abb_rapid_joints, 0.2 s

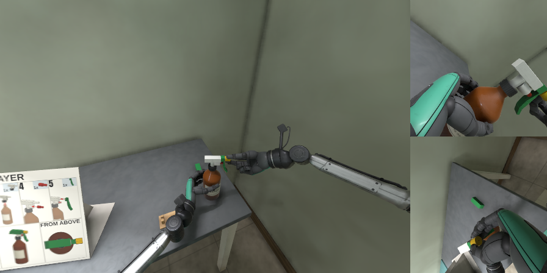R joints 57 58 -69 103 109 -36 96, 495 -58 1081, 0 100 -1, 52 -1 -85, 11, tips 15 33 124, 24 57 125, 6 60 125, -10 43 56, -22 41 51. L joints -2 19 -35 102 108 19 -6, 489 11 968, 57 -82 -8, -82 -57 0, 66, tips 15 -4 125, 21 -85 125, 4 -85 125, -12 -86 122, -27 -82 109. Torso joints 368. Base. Camera 99 6 1445, 83 6 -56, 7 -100 0
T_ROB_R: MoveAbsJ [57.4,57.8,-69.3,103.3,109.4,-36.3,95.7], vmax, fine, tool0;
T_ROB_R: g_MoveTo 10.7;
T_ROB_R: Set_thumb [14.7,33.2,124.1];
T_ROB_R: Set_index [24.0,57.4,124.9];
T_ROB_R: Set_middle [5.9,60.3,125.2];
T_ROB_R: Set_ring [-10.0,43.2,55.5];
T_ROB_R: Set_little [-21.8,41.5,50.8];
T_ROB_L: MoveAbsJ [-1.7,19.3,-35.2,101.6,107.9,19.0,-5.8], vmax, fine, tool0;
T_ROB_L: g_MoveTo 65.8;
T_ROB_L: Set_thumb [14.9,-4.4,124.6];
T_ROB_L: Set_index [21.1,-85.0,125.3];
T_ROB_L: Set_middle [4.4,-85.5,125.4];
T_ROB_L: Set_ring [-12.4,-85.6,122.0];
T_ROB_L: Set_little [-27.4,-81.9,108.6];
Set_torso [367.9];
Set_base [0.0,0.0,0.0];

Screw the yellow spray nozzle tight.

T_ROB_R: MoveAbsJ [64.8,51.4,-71.2,93.0,116.8,-57.6,112.2], vmax, fine, tool0;
T_ROB_R: g_MoveTo 0.0;
T_ROB_R: Set_thumb [15.8,43.6,121.0];
T_ROB_R: Set_index [22.5,53.4,123.4];
T_ROB_R: Set_middle [6.2,53.8,122.5];
T_ROB_R: Set_ring [-10.2,43.5,55.3];
T_ROB_R: Set_little [-21.1,40.7,51.4];
T_ROB_L: MoveAbsJ [-1.7,19.4,-35.2,101.6,108.2,19.1,-5.9], vmax, fine, tool0;
T_ROB_L: g_MoveTo 51.3;
T_ROB_L: Set_thumb [16.6,-44.5,117.6];
T_ROB_L: Set_index [20.5,-62.5,122.3];
T_ROB_L: Set_middle [4.7,-73.6,123.5];
T_ROB_L: Set_ring [-11.7,-78.6,121.6];
T_ROB_L: Set_little [-27.4,-81.6,108.6];
Set_base [0.0,-0.2,0.0];
